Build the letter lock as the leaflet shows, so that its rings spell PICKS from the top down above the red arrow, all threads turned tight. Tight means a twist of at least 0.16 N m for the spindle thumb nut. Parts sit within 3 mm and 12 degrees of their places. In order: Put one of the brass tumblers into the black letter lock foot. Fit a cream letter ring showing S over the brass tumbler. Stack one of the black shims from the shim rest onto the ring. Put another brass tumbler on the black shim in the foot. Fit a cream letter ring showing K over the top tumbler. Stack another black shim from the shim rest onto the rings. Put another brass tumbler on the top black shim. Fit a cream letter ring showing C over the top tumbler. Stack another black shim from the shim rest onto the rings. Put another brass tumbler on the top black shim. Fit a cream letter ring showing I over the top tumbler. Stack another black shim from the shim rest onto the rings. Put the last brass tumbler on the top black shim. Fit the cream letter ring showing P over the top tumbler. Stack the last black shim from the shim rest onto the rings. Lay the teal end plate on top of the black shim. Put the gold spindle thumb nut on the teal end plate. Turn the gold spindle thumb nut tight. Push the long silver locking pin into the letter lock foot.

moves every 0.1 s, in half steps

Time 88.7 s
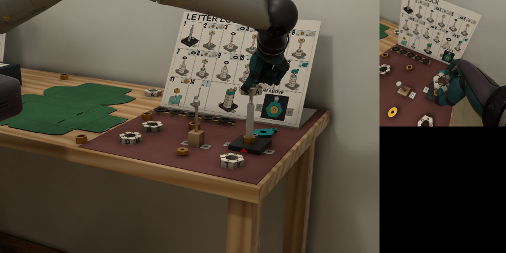C519 R536584554466592517545500589028t516518607i516576608m506545563r490543556l478542551e461511502

R503632499
R500618500498500499500
R499586502491500501500
R499556502485500505500
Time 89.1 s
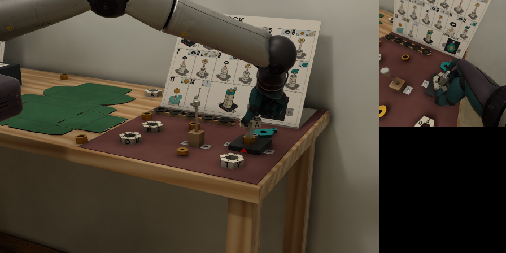C519 R537602554465593515545502589028t516518607i516576608m506545563r490543556l478542551e464522503

R501534504478500509500
R500524506477500511500
R501514504482500509500
hold
